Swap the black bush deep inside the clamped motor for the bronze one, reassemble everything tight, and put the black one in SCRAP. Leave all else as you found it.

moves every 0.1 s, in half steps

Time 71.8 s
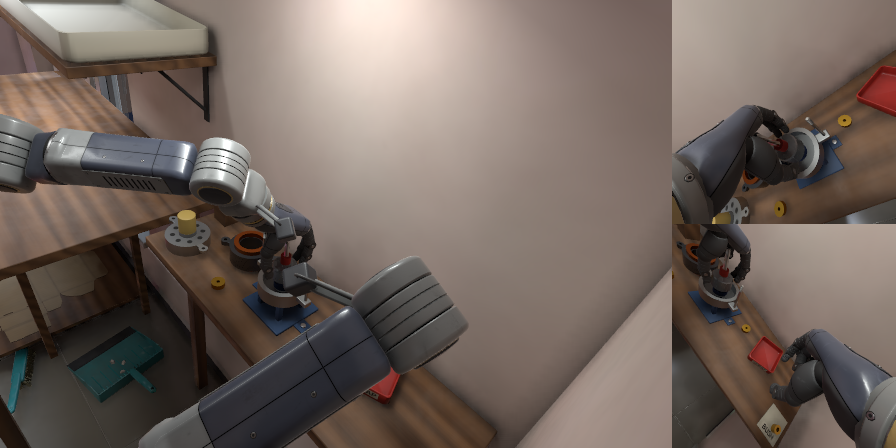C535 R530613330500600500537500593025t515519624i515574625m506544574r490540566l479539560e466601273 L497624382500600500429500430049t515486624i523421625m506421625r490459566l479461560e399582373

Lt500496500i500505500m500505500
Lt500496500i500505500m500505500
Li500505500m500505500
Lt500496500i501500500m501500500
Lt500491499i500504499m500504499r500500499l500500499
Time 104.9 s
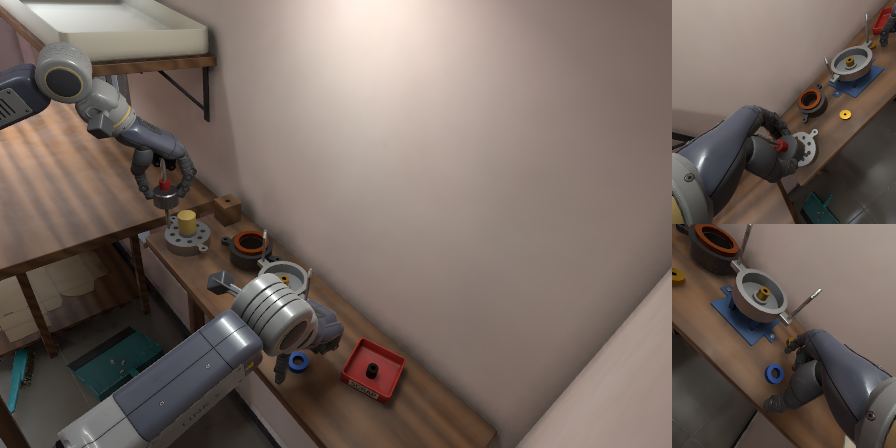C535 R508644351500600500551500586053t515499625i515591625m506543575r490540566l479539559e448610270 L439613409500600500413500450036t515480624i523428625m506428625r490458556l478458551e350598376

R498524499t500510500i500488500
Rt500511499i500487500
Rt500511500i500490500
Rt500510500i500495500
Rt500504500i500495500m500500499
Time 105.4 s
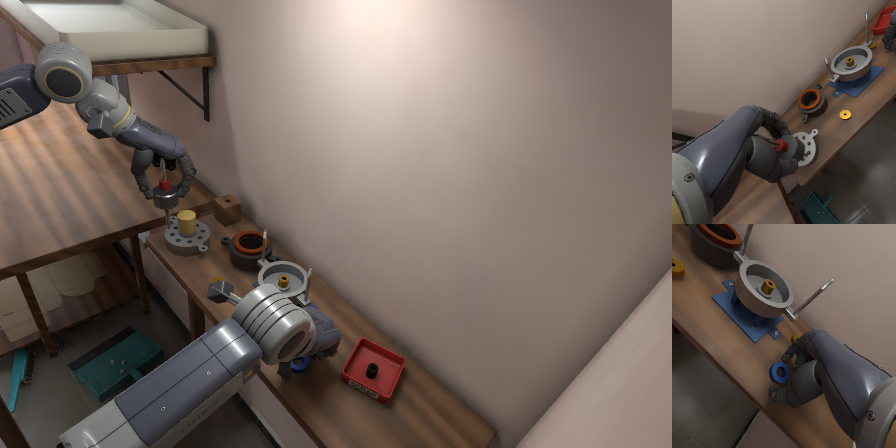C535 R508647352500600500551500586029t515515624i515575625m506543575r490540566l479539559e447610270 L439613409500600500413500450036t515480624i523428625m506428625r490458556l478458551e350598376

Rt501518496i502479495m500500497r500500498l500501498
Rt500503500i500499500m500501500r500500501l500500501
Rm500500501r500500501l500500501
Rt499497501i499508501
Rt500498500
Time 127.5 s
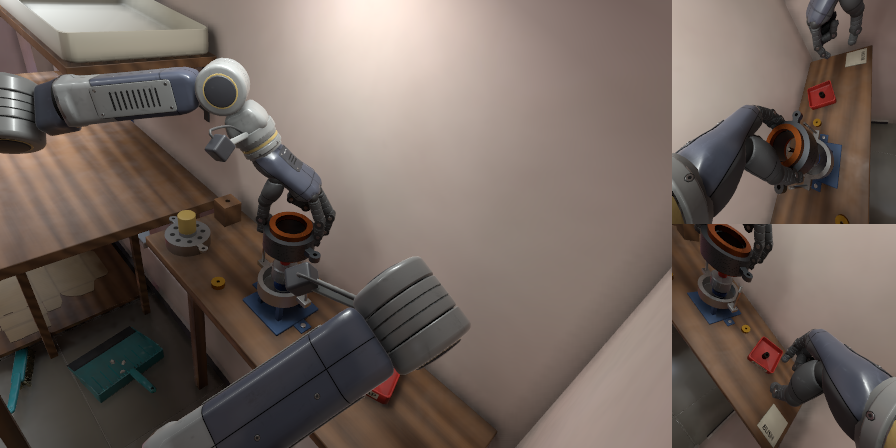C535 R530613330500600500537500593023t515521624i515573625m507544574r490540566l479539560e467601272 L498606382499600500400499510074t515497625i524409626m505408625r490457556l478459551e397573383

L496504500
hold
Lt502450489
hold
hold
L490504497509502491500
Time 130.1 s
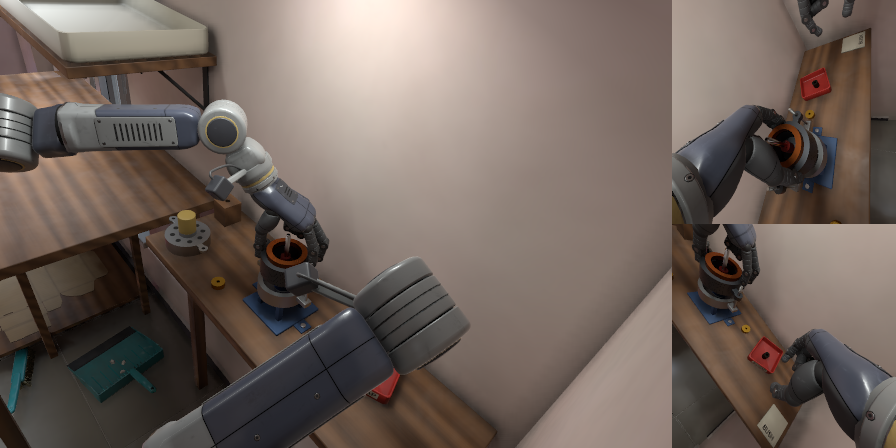C535 R530613330499600500537500593023t515521624i515573625m507544574r490540566l479539560e467601272 L497621382499600500401499511074t515498625i524409626m505408625r490457556l478459551e395579380

L496522498
L496518498
L496512498
L496504498
hold
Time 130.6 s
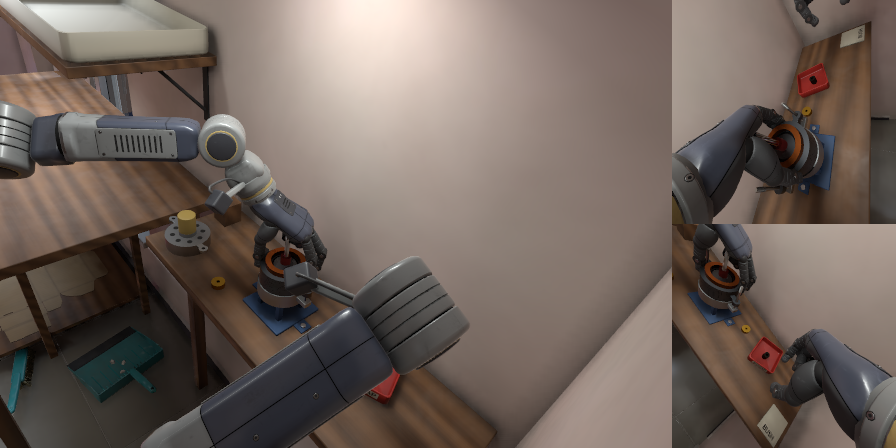C535 R530613330500600500537500593023t515521624i515573625m507544574r490540566l479539560e467601272 L497625382500600500401500511074t514498625i524409626m505408625r490457556l478459551e395580379

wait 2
L498502499t503461495i497521499m501520497
L498500499t501487501i499507501m501507500
Lt500501500i500499500m500499500
Lt500501500i500498500m500498500
Lt500502500i500496500m500497500
Lt500502500i500496500m500496500
Lt500511498i500490499m500487500r500500503l500501501
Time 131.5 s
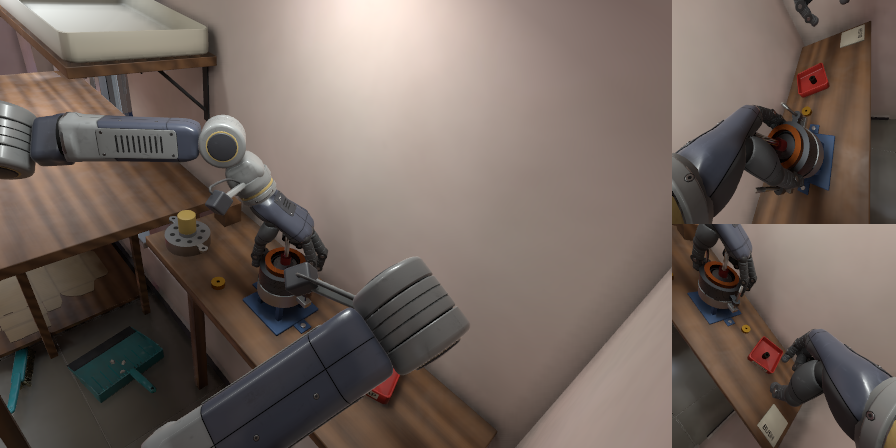C535 R530613330500600500537500593023t515521624i515573625m507544574r490540566l479539560e467601272 L497626382500600500401500511083t515503624i524404626m505405625r490457556l478459551e395580378

L496494500m501489500r500501504l501502505
L496474500t501507499i500493499r500502507l500501504
L497450501l500501503e504478514
L498436499r500500503l500500502e506472517
L496434498r500500502e508472514
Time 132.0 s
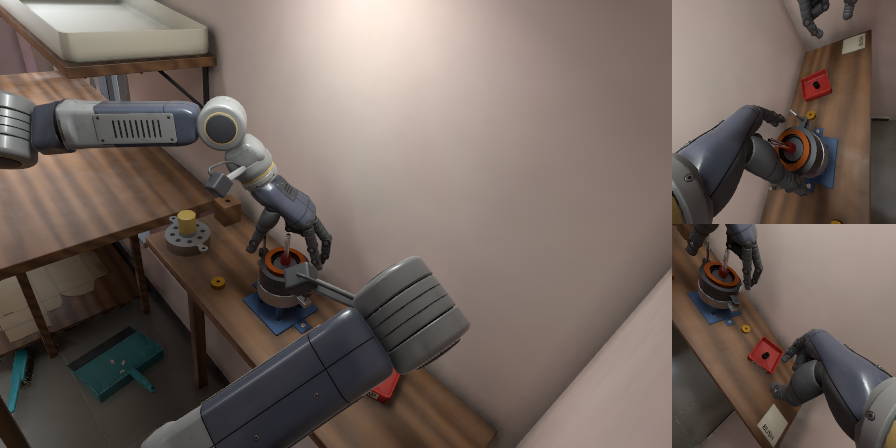C535 R530613330500600500537500593023t515521624i515573625m507544574r490540566l479539560e467601272 L497617382500600500401500511096t515512623i524396625m506394625r490459563l478461556e395577381

L496434500r500500502l501500502e509474512
L495438502500498500500e508476511
L477458513500492500500l500500502e490492515
L458482527500486500500r500501501e468508517
L442508539500474500500l500500501
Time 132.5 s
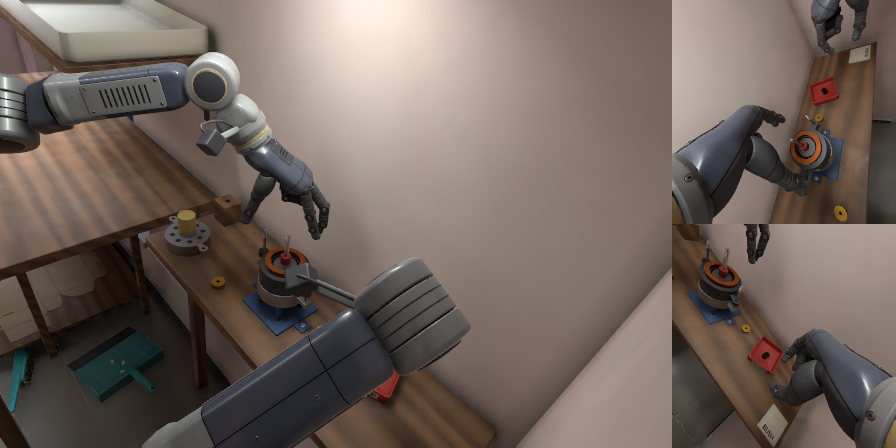C535 R530613330499600500537500593023t515521624i515573625m507544574r490540566l479539560e467601272 L493604385500600500400500505096t515512623i524396625m506394625r490459565l478461559e392574385

L431522546500466500500
L422532551500462500500
L418534553500462500500
L418536553500462500500
L420534554500462500500e435538489
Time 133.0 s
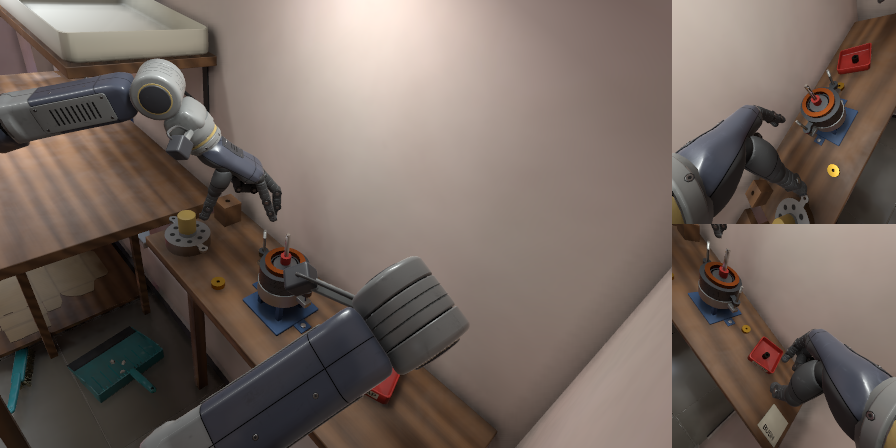C535 R530613330499600500537500593023t515521624i515573625m507544574r490540566l479539560e467601272 L473613399500600500404500471096t515512623i524396625m506394625r490460566l478461559e374587385

L420534554500462500500e440534485
L417534555500462500500e444534478
L418536553500462500500e449534472
L421534552502462501500e456530471
L432528545502468501500
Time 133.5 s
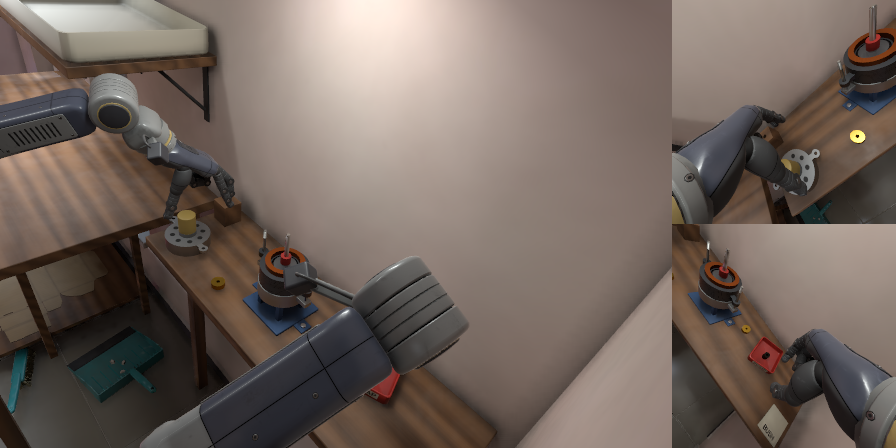C535 R530613330500600500537500593023t515521624i515573625m507544574r490540566l479539560e467601272 L451622414501600500421501439096t515512623i524396625m506394625r490460566l478461559e358596378

L447522535500476500500
L472512519499486502500
L490502506
hold
hold
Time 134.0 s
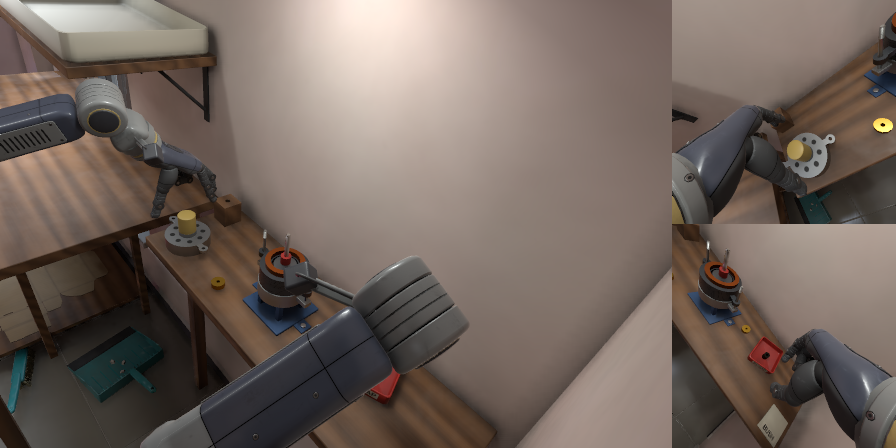C535 R530613331500600500537500593023t515521624i515573625m507544574r490540566l479539560e467601272 L444625419500600500429500430096t515512623i524396625m506394625r490460566l478461559e355599375

hold
L499524497500498500500t500496501i500504500m500504500
L500546496t500489501i500511500m500512499
L500548496t499489501i500510500m500512500
L499534497t499487500i500506499m500512500
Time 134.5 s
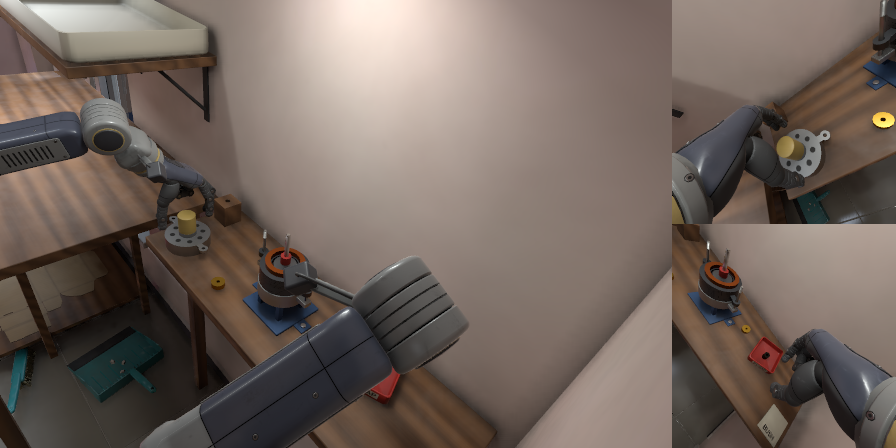C535 R530613330500600500537500593023t515521624i515573625m507544574r490540566l479539560e467601272 L444634419500600500429500429079t515501624i524408626m506405625r490460566l478461559e355601372

L498518499t500488500i500508499m500513500
Lt500488500i500511500m500512500
L496500498t500489500i500511500m500512500
Lt500496500i500505500m500505500
Lt500497500i500505500m500504500
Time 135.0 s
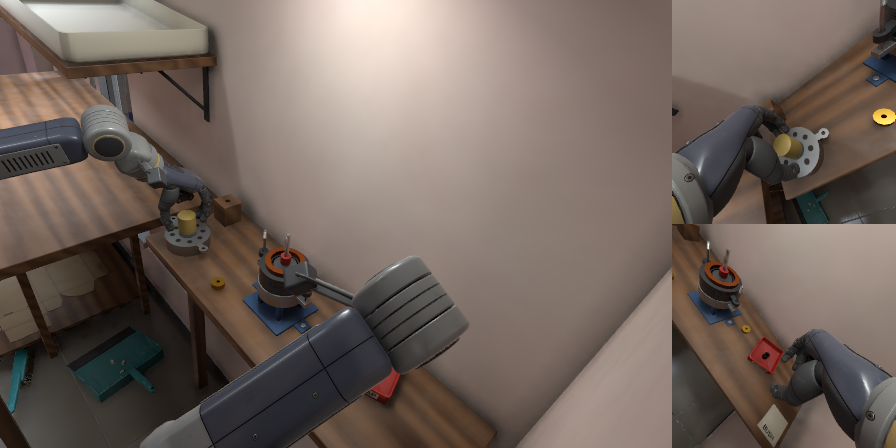C535 R530613330500600500537500593023t515521624i515573625m507544574r490540566l479539560e467601272 L444635419500600500429500429051t515486624i524420626m506421625r490460566l478461559e354602371

Lt500501500i500501500m500501500
Lt501489499i500506499m500506499r500500499l501500499
Lt500497500i500505500m500504500r500499500l501500500
Lt500496500i500505500m500505500r500500501
Lt499497500i500504500m500504500r500500501
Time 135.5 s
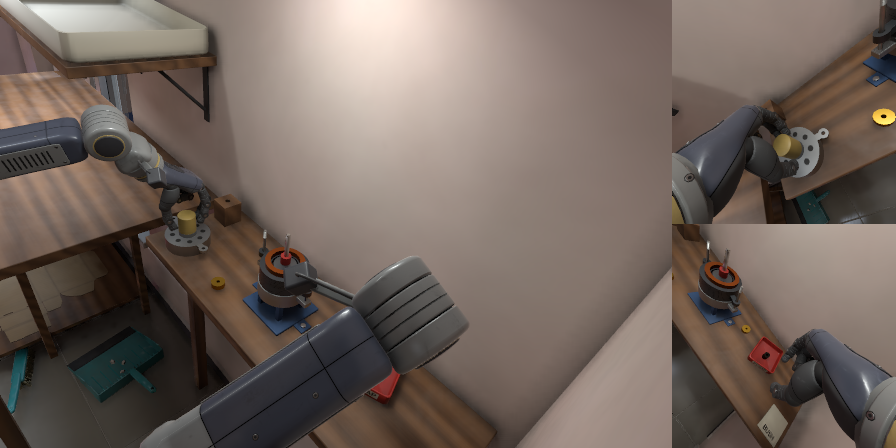C535 R530613330500600500537500593023t515521624i515573625m507544574r490540566l479539560e467601272 L444635419500600500429500429039t515481624i524427625m506427625r490460566l479461559e354602371

Li500505500m500505500
Lt500496500i500505500m500504500
Lt500496500i500505500m500499500
Lt500496500i500502500
Lt501494499i499503499m500504499r500500499
Lt501486497i499507498m500509498r500500497l500500498
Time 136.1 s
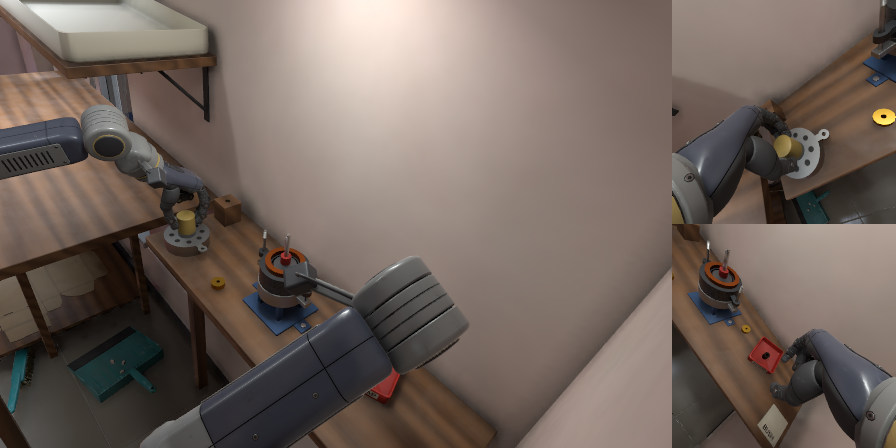C535 R530613330500600500537500593023t515521624i515573625m507544574r490540566l479539560e467601272 L444635419500600500429500429031t515477624i524431626m506430625r490460566l479461559e354602371

Lt502480494i499511497m500511497
L498496499t502483496i499509498m500508498r500500497l500500497
L498476499t501487497i499507498m500505498r500500497
L501450498r500500497l501499498e504484523
L502424496t501486496i499508498m499506498r500500497l501499498e508476534
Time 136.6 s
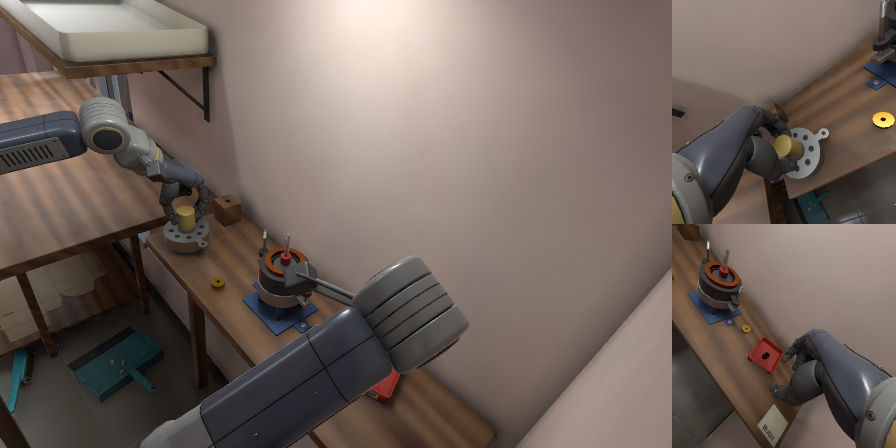C535 R530613331500600500537500593023t515521624i515573625m507544574r490540566l479539560e467601272 L444631419500600500429500429028t515475624i524432625m507432625r490460562l479460556e355600373

L502406496r500500497l500499498e515470540
L508396493t501484496i499509498m500507498l500500498e523464545
L513392489t501482495i498510497m500508497r500499497l500500498e530456549
L524396481t501481495i498511497m500509497l500499498e540452547
L534402475t502480495i498512497m500510497e549448543
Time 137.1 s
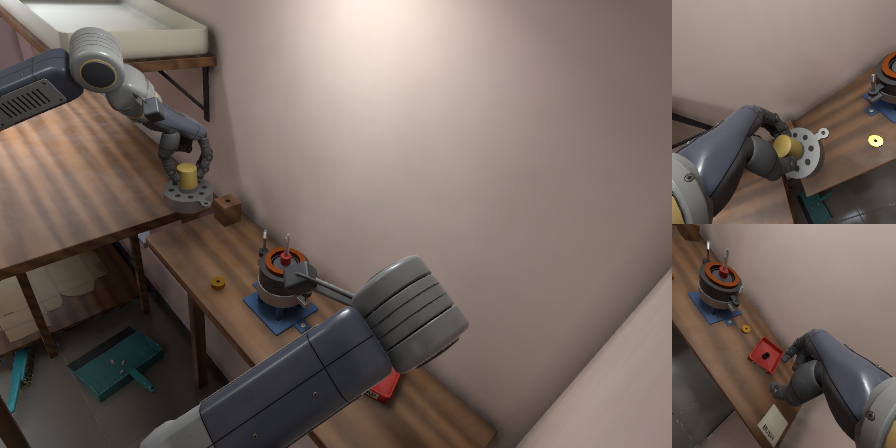C535 R530613331500600500537500593023t515521624i515573625m507544574r490540566l479539560e467601272 L447607417500600500429500429028t515475624i524432625m506432625r490460558l479459552e361590384

L551420462r499499499l500499499e561450534
L565440452e571454521
L577464442e574462507
L584482439t502479494r500498499e575468496
L585490437e576472487
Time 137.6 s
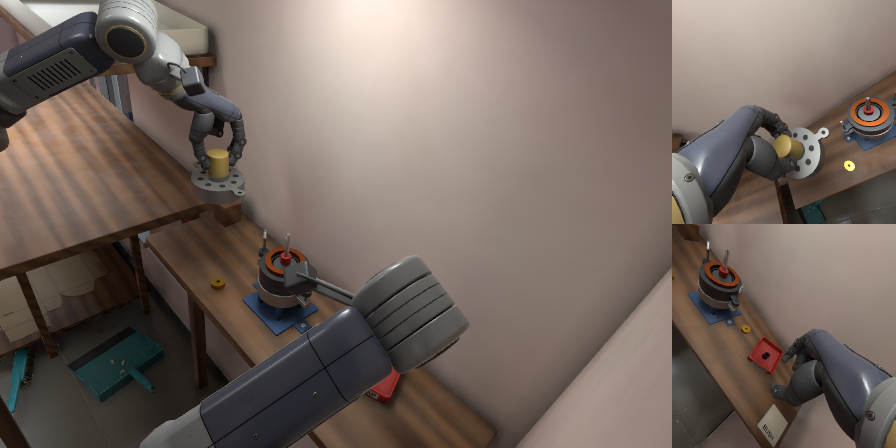C535 R530613330500600500537500593023t515521624i515573625m507544574r490540566l479539560e467601272 L466591403500600500429500429028t515475624i524433625m506433625r490458556l478458551e380579389

L585490437e576470482
L585490437501502498500e574468477
L584492439e574466470
L580494441e569466465
L573500446
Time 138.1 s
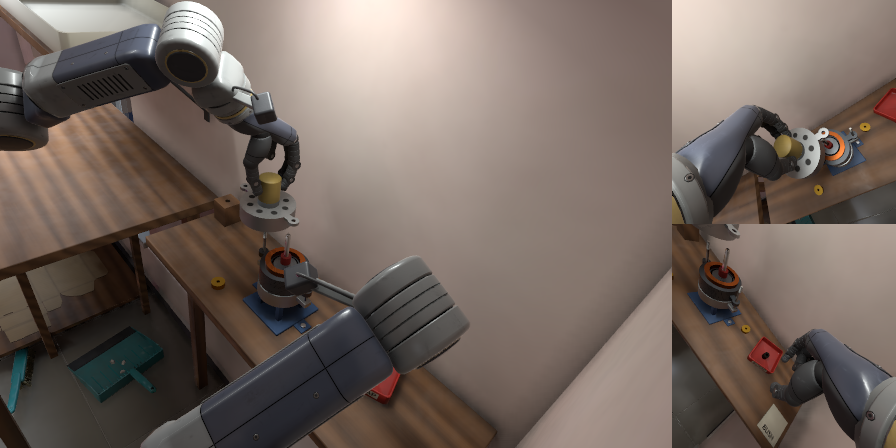C535 R530612330500600500537500593023t515521624i515573625m507544574r490540566l479539560e467601272 L488589388500600500429500430028t515475624i524433625m506433625r490457556l478458551e400570381

L548516463
L522530480
L503526495
hold
hold
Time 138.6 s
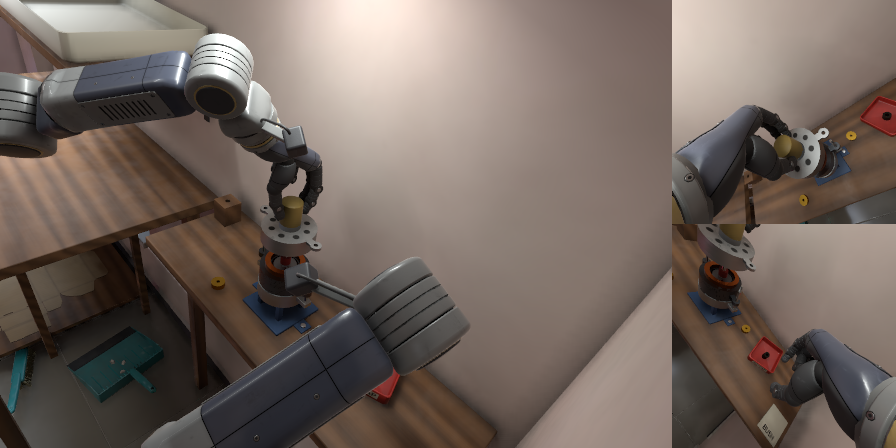C535 R530613330500600500537500593023t515521624i515573625m507544574r490540566l479539560e467601272 L497594382500600500429500430028t515475624i524433625m506433625r490457556l478458551e405570377

hold
L489508494511506488500
L485516490521510479500
L485516490515508485500
L493510496
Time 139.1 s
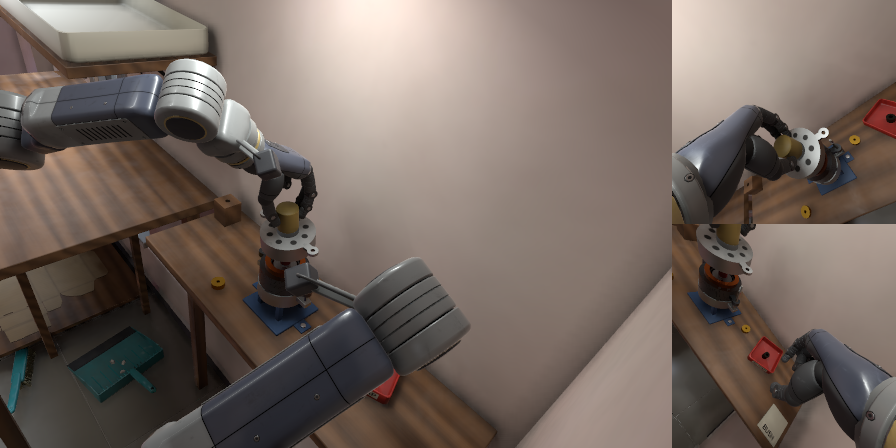C535 R530613330499600500537500593023t515521624i515573625m507544574r490540566l479539560e467601272 L496597381509599509426513434028t515475624i524433625m506433625r490457556l478458551e399577378

L501506503
L506504506
L508500507
L505498507499500502500
L505498507491500511500
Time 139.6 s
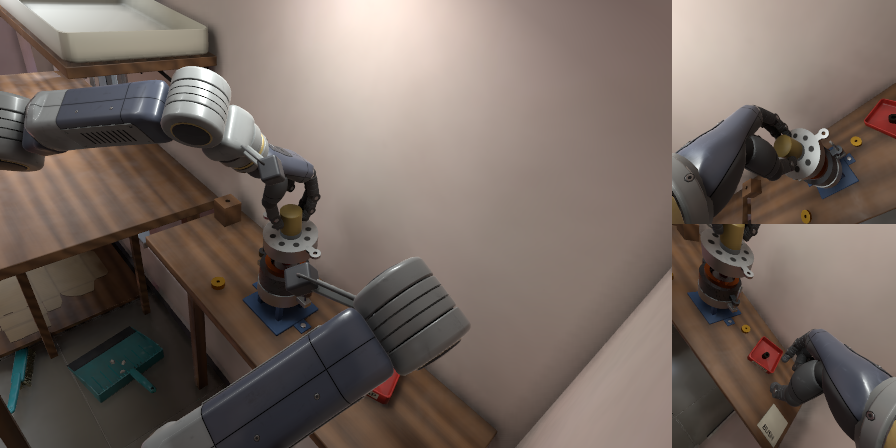C535 R530613330500600500537500593023t515521624i515573625m507544574r490540566l479539560e467601272 L497598382509599509426513434027t515475624i524433625m506433625r490457556l478458551e400576377

L503500506483500518500
L498504499486500513500
L493508496
L491504495
L494498499500500500500
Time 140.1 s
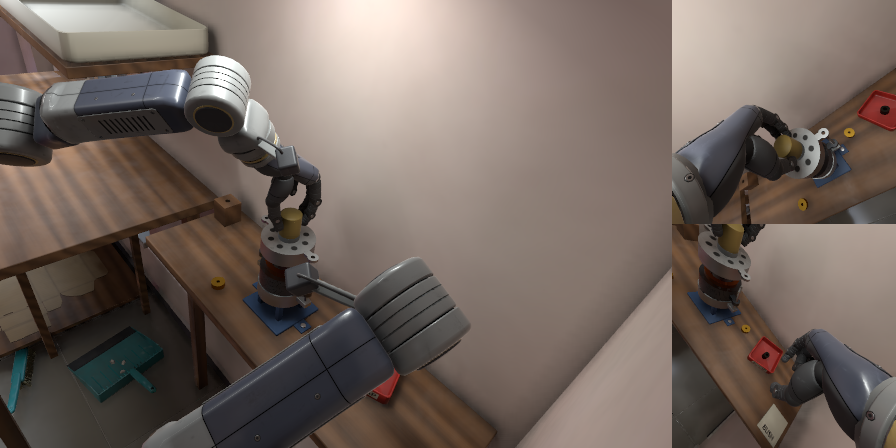C535 R531613330499600500537500593023t515521624i515573625m507544574r490540566l479539560e467601272 L497600382500600501425501434027t515475624i524433625m506433625r490457556l478458551e403573377

hold
hold
L496510498504500497500
L495520497506498494500e489512503
L493522496506498494500
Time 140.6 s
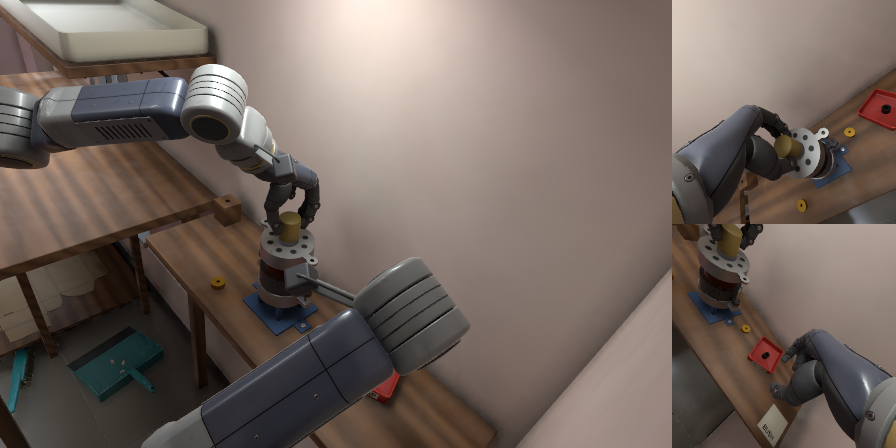C535 R530613330499600500537500593023t515521624i515573625m507544574r490540566l479539560e467601272 L497602382502600503426503433027t515475624i524433625m506433625r490457556l478458551e402575377

L491518495506500494500
L493512496t501479494
L496508498
L497506501
L499504502
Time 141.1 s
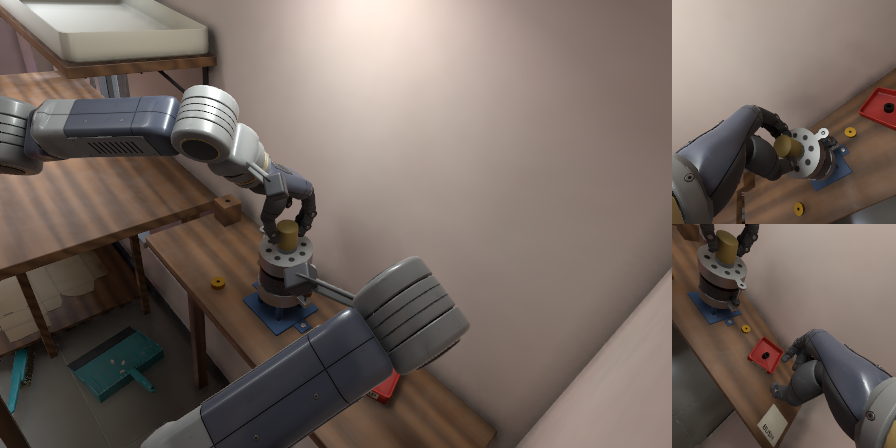C535 R530613330500600500537500593023t515521624i515573625m507544574r490540566l479539560e467601272 L497606381504600505426507433027t515475624i524433625m506433625r490457556l478458551e399577377

L501502503
L502502505
L503502504495500504500
L501500503491500509500
L499500502
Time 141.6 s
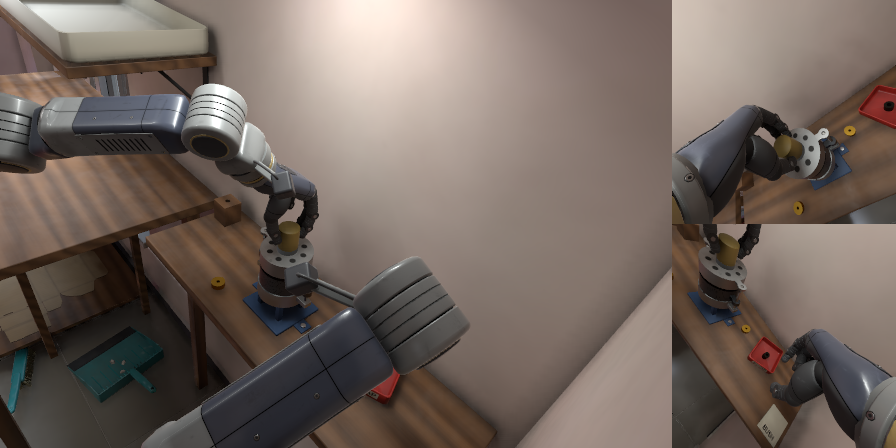C535 R530613330500600500537500593023t515521624i515573625m507544574r490540566l479539560e467601272 L497607382501600502426502433027t515475624i524433625m506433625r490457556l478458551e401576376

L498504499
L496510498500500500500
L496512500
hold
hold
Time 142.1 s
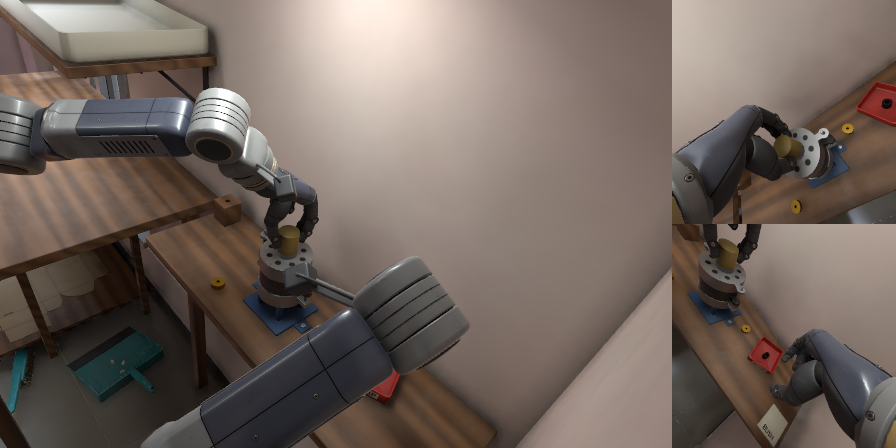C535 R530613330500600500537500593023t515521624i515573625m507544574r490540566l479539560e467601272 L497609382500600501426501433027t515475624i524433625m506433625r490457556l478458551e401577376

Lt501484496i499508498m500508497
Rt500504500i501496500r500500499l500500499 Lt500495499i500503499m500503499
Rt500501500i500499500r499500500l500501500 Lt500501500i500499500m500499500
Rt500504500i500497500r500500499l500500499 Lt500502500i500498500m500498500
Rt500498500i500501500r500500501l500500501 Lt500503500i500497500m500497500
Rt500498500 Lt500504500i500496500m500496500
Lt500506500i499492500m500492500r500502504l501502502
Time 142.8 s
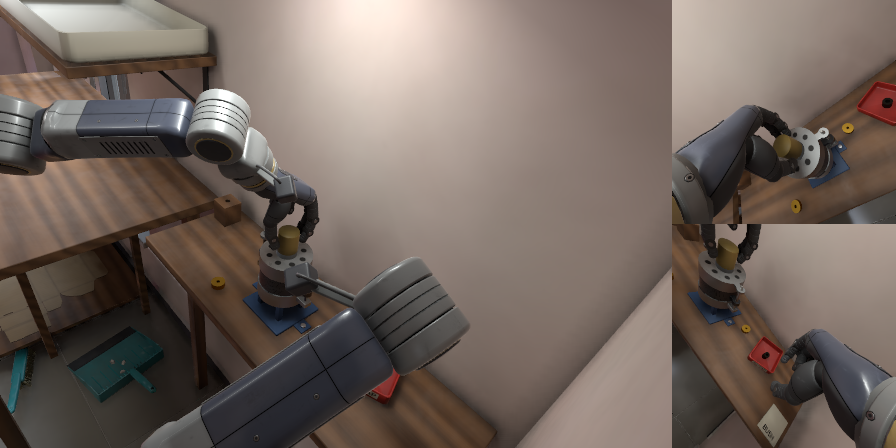C535 R530613330499600500537500593020t515523624i515571625m507544574r490540566l479539559e467601272 L497609382500600501426500433034t515479624i524430625m506430625r490457556l478458551e401577376

R496500503500498500500 L498494499i499494500m500494500r500501503l501503503
R492514523500492500500 L498472499r500502507l501502506
R486532547500484500500 L493452501i500499500r500500504l500501505
R480546565501478498500 L469452506500504500500r500500504
R476552576501472498500 L442464514500508500500r500500502l500500502
